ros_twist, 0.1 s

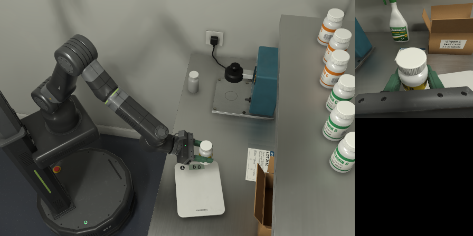R 429 -594 128, 75 -51 -42, -56 -83 0, 48. Camera -26 -1118 1278, 32 51 -80, 83 -56 -3

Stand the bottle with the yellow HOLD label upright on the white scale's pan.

twist: {linear: {x: -0.193, y: -0.166, z: 0.001}, angular: {x: 0.02, y: 0.00, z: -0.71}}
gripper: {position: 0.046}
